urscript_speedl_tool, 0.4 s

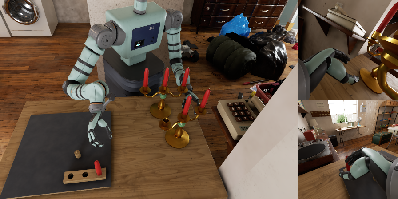R -122 638 403, 59 65 -48, -63 -1 -78, 32, tips 13 17 104, 18 61 106, 3 62 106. L 265 726 669, -40 29 -87, -91 0 42, 53, tips 13 -6 104, 18 -71 106, 3 -72 106. Base. Camera 790, 5 71 71, 100 -7 0

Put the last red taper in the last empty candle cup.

speedl(in_tool([-0.101, 0.142, 0.027, -0.30, 0.02, 0.29]), a=5) # right
rq_move(154) # right
set_thumb([0.000, 0.000, 0.000]) # right
set_index([0.000, 0.000, 0.000]) # right
set_middle([0.000, 0.000, 0.000]) # right
speedl(in_tool([0.000, 0.000, 0.000, 0.00, 0.00, 0.00]), a=5) # left
rq_move(86) # left
set_thumb([0.000, 0.000, 0.000]) # left
set_index([0.000, 0.000, 0.000]) # left
set_middle([0.000, 0.000, 0.000]) # left
set_base([0.000, 0.000, 0.000])
